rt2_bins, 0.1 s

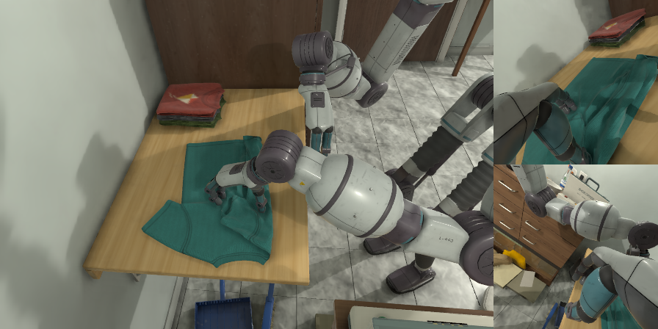R 477 -61 869, 0 0 -100, 38 92 0, 52, tips 21 22 153, 30 94 155, 6 95 155. L 722 -16 802, 0 0 -100, -77 64 0, 96, tips 21 1 154, 30 -114 155, 6 -116 154. Base. Camera 827 501 1491, -17 -67 -72, -94 32 -7

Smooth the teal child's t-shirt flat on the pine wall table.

0 135 125 127 128 128 124 142 128 128 128 128 128 128 128 128 128 128 127 133 128 128 128 53 128 128 128 128 127 127 128 128 128 128 128 128
